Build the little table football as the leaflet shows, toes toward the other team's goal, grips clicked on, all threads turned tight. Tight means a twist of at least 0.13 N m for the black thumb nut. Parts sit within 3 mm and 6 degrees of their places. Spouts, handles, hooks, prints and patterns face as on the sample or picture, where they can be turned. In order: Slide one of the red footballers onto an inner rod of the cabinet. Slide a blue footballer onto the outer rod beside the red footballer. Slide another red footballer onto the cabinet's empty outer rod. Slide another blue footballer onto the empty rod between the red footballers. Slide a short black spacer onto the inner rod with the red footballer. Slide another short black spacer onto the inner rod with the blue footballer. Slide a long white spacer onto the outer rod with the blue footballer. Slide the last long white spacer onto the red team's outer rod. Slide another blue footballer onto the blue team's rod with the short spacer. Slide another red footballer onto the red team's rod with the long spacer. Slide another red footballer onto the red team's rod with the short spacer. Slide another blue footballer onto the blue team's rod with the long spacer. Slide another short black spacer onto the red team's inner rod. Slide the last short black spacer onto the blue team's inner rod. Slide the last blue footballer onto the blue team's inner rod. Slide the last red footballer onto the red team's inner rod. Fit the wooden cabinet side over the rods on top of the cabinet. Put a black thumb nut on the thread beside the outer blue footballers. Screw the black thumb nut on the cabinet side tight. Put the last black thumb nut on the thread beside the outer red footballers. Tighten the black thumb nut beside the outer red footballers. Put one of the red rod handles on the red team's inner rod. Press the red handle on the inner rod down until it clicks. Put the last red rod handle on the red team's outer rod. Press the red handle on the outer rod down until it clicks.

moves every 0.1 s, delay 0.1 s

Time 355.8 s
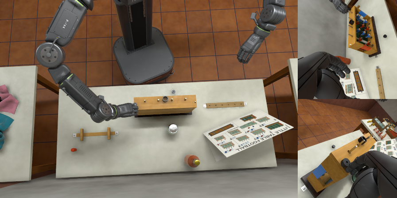C577 R470770296501600500595499530061t513502604i515574606m503576605r490577602l477578591e405694336 L608739355521594473578500563050t513492605i518429605m503429605r489429602l477427592e616677451

R494500510i503498500
R495500511i505499500
R496499511i505500500
R497499509i503503500
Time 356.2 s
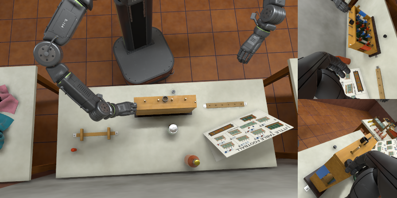C577 R468771298500600500595500531060t513502604i517571606m503576605r490577602l477578591e402693337 L608739355521594473578500563050t513492605i518429605m503429605r489429602l477427592e616677451

R497500508i500503500m502501501
R497500509i498503500m502501501
R497500511
R500499501500499500500
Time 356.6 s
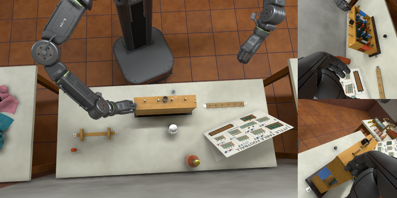C577 R467770299501600500595499530061t513502604i519575606m500576605r489576602l477578591e401693338 L608739355521594474578500563050t513492605i518429605m503429605r489429602l477427592e616677451

R501500500m505501500
Rm506501500
Ri500501500m505501500
Rm505501500
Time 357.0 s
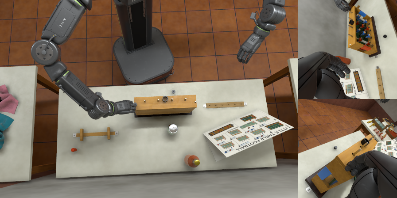C577 R467770299501600500595499530062t513502604i518575606m501576605r490576602l477578591e401693338 L608739355521594473578500563050t513492605i518429605m503429605r489429602l477427592e616677452

Ri499502499m506501500
R499501502500498501500
R497501501i499503499m506501500
R496501500500497501500
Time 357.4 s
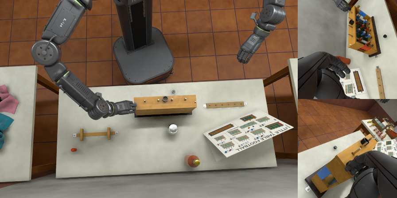C577 R467770299501600500595499530062t513502604i518575605m503577605r490576602l477578591e401693338 L608739355521594473578500563050t513492605i518429605m503429605r489429602l477427592e616677451

Ri499503500
Ri500501500m504499500
Ri500499501m503500500
R500501501500499501500
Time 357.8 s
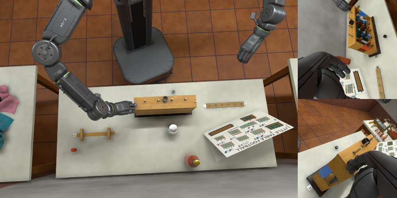C577 R466771298500600500595500532063t513502604i517578605m507576605r490576602l477578591e402693338 L608739356521594473578500563050t513492605i518429605m503429605r489429602l477427592e616677451

Ri500499500
R500500501t500502500i500499500m498499500r500498500l500498501
R500494501t500508500i500494500m496493500r500492500l500493501
R500487501t500512500i500489500m496488500r500487500l500488501
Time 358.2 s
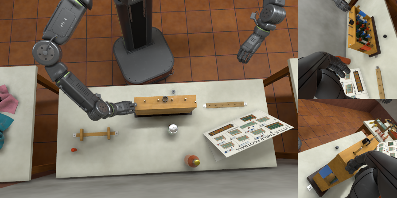C577 R466771298500600500595500533061t513502604i518576605m507575605r490575602l477577591e402693338 L608739355521594473578500563050t513492605i518429605m503429605r489429602l477427592e616677451

R505485503t500512500i500489500m498488500r500488500l500488500
R511489506t500510500i500489500m500495500r500495500l500497500
R517495508t500503500i500495500m500495500r500496500l500497500
R519499509t500503500i500496500
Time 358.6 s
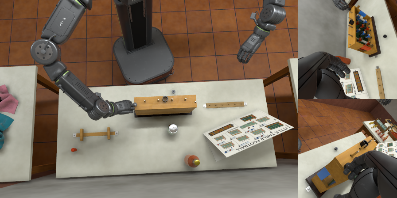C577 R468767299499600500595501533035t513516605i518563606m504563605r490563602l477565592e402692338 L608739355521594473578500563050t513492605i518429605m503429605r489429602l477427592e616677451

R520500509i500498500m500498500
R520500509t501514497i500491498m500496499
R519499509t500501500i500499500m500499500e510500494
R519500510e510500494
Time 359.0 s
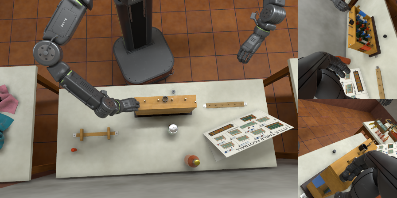C577 R474767302499600500595501533027t513520604i518559605m504560605r490561602l477563592e403692336 L608739355521594473578500563050t513492605i518429605m503429605r489429602l477427592e616677451

R514506508i500504501m500502500e509501495
R508514505m500501500
R503514502
hold
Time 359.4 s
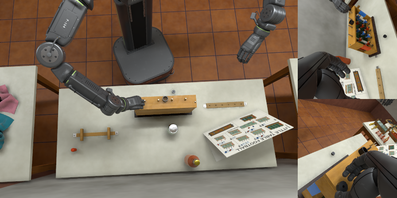C577 R480769304499600500594501533029t513518604i518560606m503560605r490561602l477563592e406693335 L608739356521594473578500563050t513492605i518429605m503429605r489429602l477427592e616677451

hold
hold
hold
R499499500500501499500t500505500i500495500m500496500r500496500l500496500
R498499499t500510500i500494500m500490500r500491500l500490500
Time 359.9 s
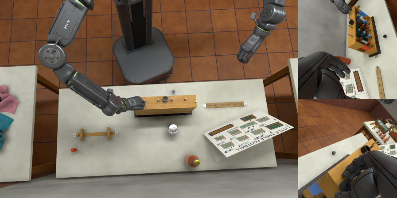C577 R480771304499600500595501533029t513518605i518560606m503560605r490561602l477563592e407694335 L608739356521594473578500563050t513492605i518429605m503429605r489429602l477427592e616677451

R498499498t500506500i500494500m500493500r500490500l500490500
Rt500504500i500494500m500495500r500496500l500495500
Rt500507498i500496499m500499499r500495500l500496500
Rt501519494i499491497m500496498
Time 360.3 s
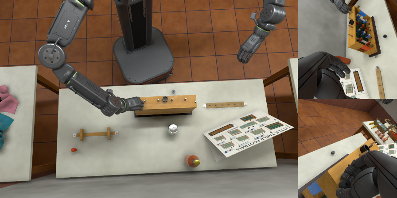C577 R479771303500600500595500532016t513524605i518553606m503553606r490552602l476553592e407694335 L608739355521594473578500563050t513492605i518429605m503429605r489429602l477427592e616677451

Rt502528487i499486494m500493496
Rt503531484i499484493m500491496
Rt504536479i499480490m501489495
Rt504537476i499477488m501487494
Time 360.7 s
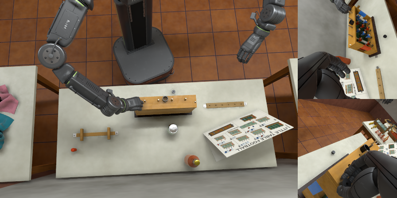C577 R479771303500600500595500532011t515529604i517552605m503553605r490549602l476551592e407694335 L608739355521594473578500563050t513492605i518429605m503429605r489429602l477427592e616677451

R501498500500506500500t502536477i497480490
R502498500500517500500t502536477i495485493m501482492r500498500l501497500
R502498499499527500500i497484493
R502499499499532500500
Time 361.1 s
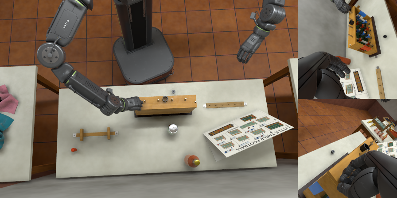C577 R479771304500600500597500522006t516532603i520546603m502554605r490548602l477549592e404693336 L608738356521594473578500563050t513492605i518429605m503429605r489429602l477427592e616677451

R502499498499534500500i498483491m502481491e490484503
R500499495499535500500t501529479i500481490m502483493r500498500l500498500
R497499495500535499500t500525481i501481490r500497500l500497500
R495499496500535499500i500480490m504487495
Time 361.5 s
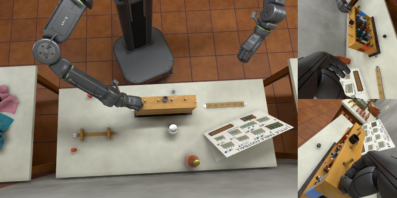C577 R481771305499600500600501490000t520544598i516545603m500549604r490546602l477548592e402690337 L609739356521594473578501563050t513492605i518429605m503429605r489429602l477427592e616677451

R495499498500535499500i499479489r500498500
R495499499500535499500t498525481i499478489m502486494l500499500
R495500499500530499500m500485493
R494500499499520499500m500484492r500499500l500499500
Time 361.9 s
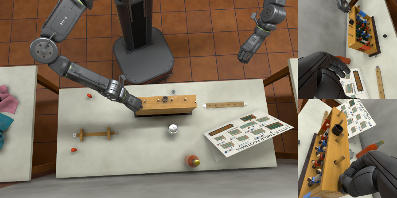C577 R481771304500600501586501449000t522545599i517546604m504551606r490543602l477545592e399690339 L609739356521594473578500563050t513492605i518429605m503429605r489429602l477427592e616677451

R494500499499510500500t498526480i499477488r500499500l500498500
Rm499483492
Rt495521483
hold
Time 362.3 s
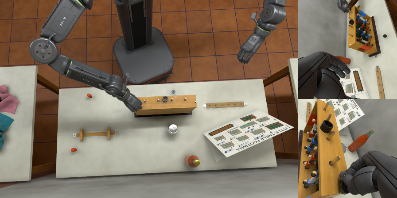C577 R481771303501600500580500439000t524549597i517545604m508550606r490542602l477543592e399691339 L609739355521594473578500563050t513492605i518429605m503429605r489429602l477427592e616677451

Rr500499500
R498499501500500500500
hold
Rt496520482i499478489
Ri498479489
